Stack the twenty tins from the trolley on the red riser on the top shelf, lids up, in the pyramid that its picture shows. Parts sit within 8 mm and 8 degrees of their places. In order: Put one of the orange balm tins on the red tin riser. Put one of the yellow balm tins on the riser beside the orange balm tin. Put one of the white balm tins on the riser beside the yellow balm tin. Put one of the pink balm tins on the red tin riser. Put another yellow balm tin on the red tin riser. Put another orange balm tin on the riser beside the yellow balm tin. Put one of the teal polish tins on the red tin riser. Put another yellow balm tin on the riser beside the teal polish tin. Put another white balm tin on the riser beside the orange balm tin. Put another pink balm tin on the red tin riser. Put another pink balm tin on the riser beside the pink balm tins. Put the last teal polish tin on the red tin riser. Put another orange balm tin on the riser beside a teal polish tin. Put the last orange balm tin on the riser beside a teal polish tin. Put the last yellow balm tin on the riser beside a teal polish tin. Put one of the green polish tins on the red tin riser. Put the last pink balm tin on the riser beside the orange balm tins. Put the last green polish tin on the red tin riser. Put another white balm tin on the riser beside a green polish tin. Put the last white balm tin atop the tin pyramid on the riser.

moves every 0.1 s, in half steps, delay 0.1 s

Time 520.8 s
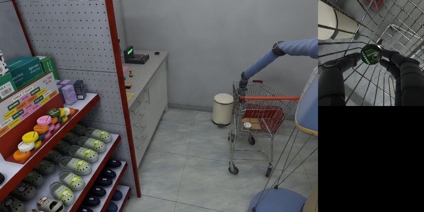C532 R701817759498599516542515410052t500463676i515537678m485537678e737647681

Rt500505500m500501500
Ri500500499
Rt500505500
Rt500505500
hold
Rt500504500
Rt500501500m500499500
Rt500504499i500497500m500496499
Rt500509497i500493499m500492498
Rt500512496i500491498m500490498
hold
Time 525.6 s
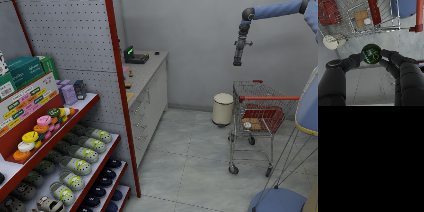C532 R654665678497600502456501410041t500472676i515536678m485535678e762566679

hold
hold
hold
hold
R499498493
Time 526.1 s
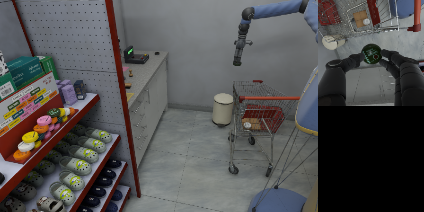C532 R654666679497600501456500410041t500472676i515536678m485535678e762567679

hold
hold
hold
B501501501
B504505505
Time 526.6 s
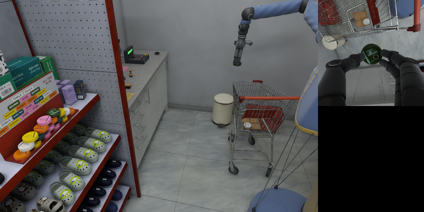C532 R654666678497600501456500410041t500472676i515536678m485535678e762567679

B508511510
B513517515
B517522520
B521527525
B524532530
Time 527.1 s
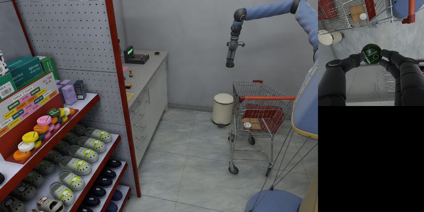C532 R630666669497600501462500407041t500472676i515536678m485535678e737566677

B528537534
B531542539
B534545542
B536549545
B539553548
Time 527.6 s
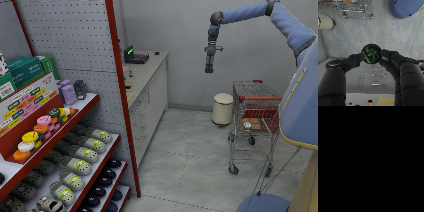C532 R578666643497600501476500403041t500472676i515536678m485535678e683566666

B540555550
B542557552
B542559554
B542559554
B543560555
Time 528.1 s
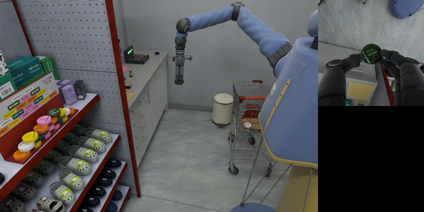C532 R522666602497600500493500400041t500472676i515536678m485535678e629566647

B544560555
B543559554
B542559553
B540556551
B539554549
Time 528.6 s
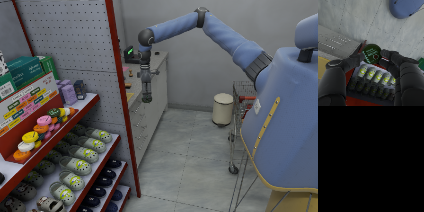C532 R468666544497600500513500401041t500472676i515536678m485535678e564566609

B537550546
R504496502499502501500 B535547543
B532543540
B529539536
B526535532
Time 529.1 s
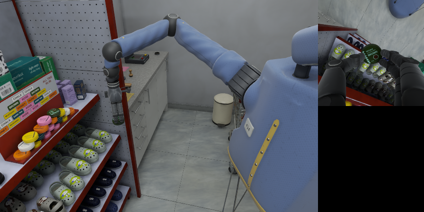C532 R431666486497600499529500404041t500472676i515536678m485535678e509567562

B522530527
B518524522
B514518518
B510513513
B506508507
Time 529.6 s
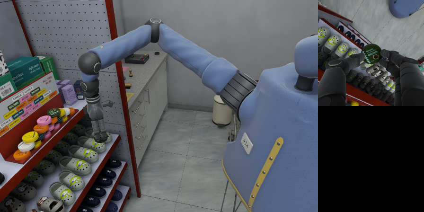C532 R418666459497600499537500407041t500472676i515536678m485535678e492567542

hold
hold
hold
hold
hold
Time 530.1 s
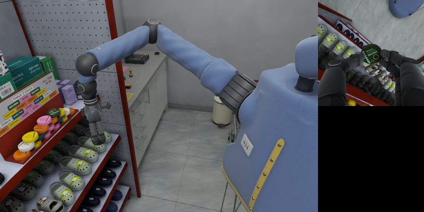C532 R417666456497600498537500407041t500472676i515536678m485535678e489567538

hold
hold
hold
R485482498
R463468496
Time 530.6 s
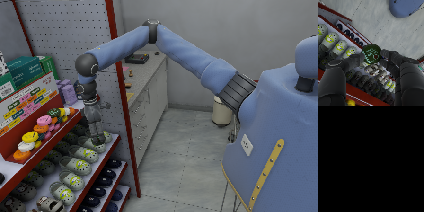C532 R416665456497600498537500407041t500472676i515536678m485535678e488566537

R444456492e480452461
R430450492e479438451
R420440493501502501500
R415440494
R408442495
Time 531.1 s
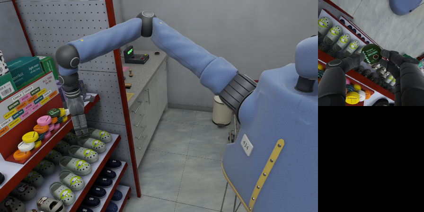C532 R396652455498600498536499407041t500472676i515536678m485535678e481554525

R404446497e457470431
R402450498501502501500e457470425
R402452498e458462414
R400458501e457462404
R399464504e452478402
